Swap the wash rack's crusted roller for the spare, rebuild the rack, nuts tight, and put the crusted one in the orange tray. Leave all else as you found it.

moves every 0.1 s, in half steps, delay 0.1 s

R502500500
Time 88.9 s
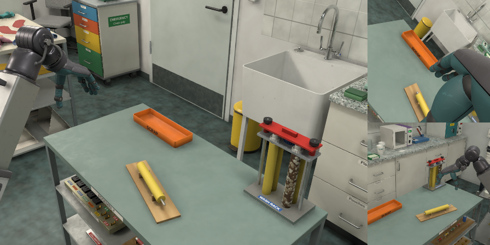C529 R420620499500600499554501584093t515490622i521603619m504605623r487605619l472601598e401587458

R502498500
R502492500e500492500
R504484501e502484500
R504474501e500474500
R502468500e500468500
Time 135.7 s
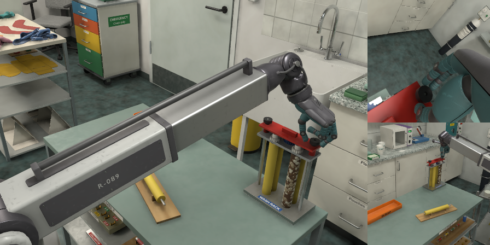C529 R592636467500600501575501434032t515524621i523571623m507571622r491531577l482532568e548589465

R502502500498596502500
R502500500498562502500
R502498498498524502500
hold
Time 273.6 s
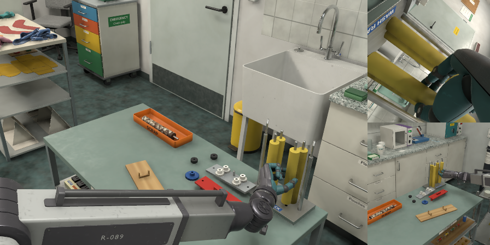C529 R581671471591504542458499591024t515526622i524565623m506565622r492529564l483531556e526658416

hold
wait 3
Ri499488497m499492497
hold
R502498500
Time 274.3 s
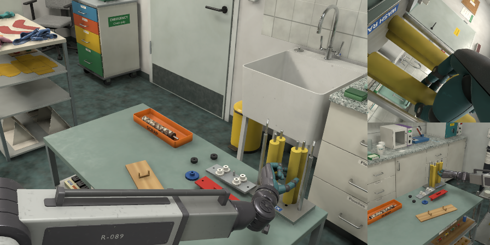C529 R581671471591504542458499591024t515526622i525565623m506566622r492529564l483531556e527658416

hold
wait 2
R500500498
R502502500
R502506500
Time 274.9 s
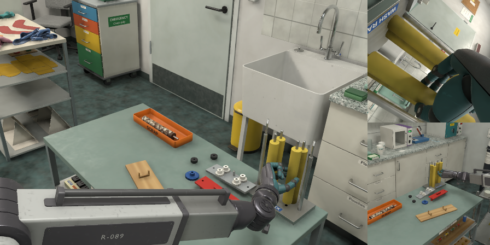C529 R581671471591504542458499591024t515526622i525565623m506566622r492529564l483531556e527658416

R502508500
R500510500
R500510500
R502510500500502502500
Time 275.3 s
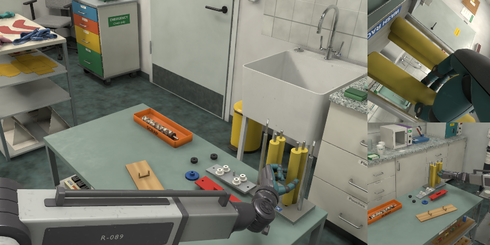C529 R581673472591504542458499591024t515526622i525565623m506566622r492529564l483531556e527660416

R504508501
R504508501500500502500
R502510500
R502510498500500502500
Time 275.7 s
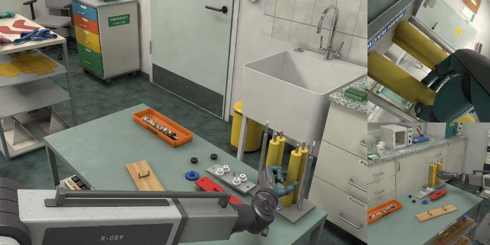C529 R582675472591505542458498591024t515526622i525565623m506566622r492529564l483531556e527661417

R502500498500500500500
R502498498
hold
hold
